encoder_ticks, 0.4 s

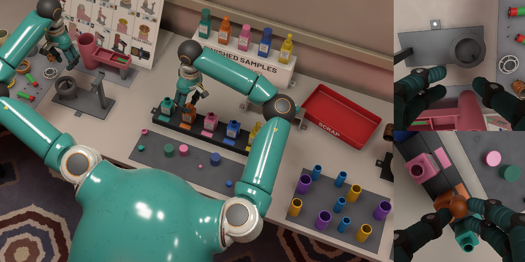R joints 137 36 -69 88 108 -102 -66, 460 47 153, -5 -1 -100, -88 47 3, 13, tips 0 -16 145, 12 16 146, -12 12 146. L joints 150 108 -96 93 -75 108 97, 456 483 183, 0 0 -100, 17 99 0, 28, tips 0 23 146, 12 -22 147, -12 -22 146. Torso joints 283. Base. Camera -477 -301 1520, 52 18 -84, 35 -94 2
3607,2458,1265,3048,3278,885,1292,13,0,-16,145,12,16,146,-12,12,146,3755,3282,957,3106,1200,3276,3146,28,0,23,146,12,-22,147,-12,-22,146,283,0,0,2048

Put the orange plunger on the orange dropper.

3610,2407,1255,2947,3235,875,933,12,0,-15,145,12,14,146,-12,13,146,3756,3282,958,3106,1200,3277,3146,28,0,23,146,12,-22,147,-12,-22,146,282,0,0,2048
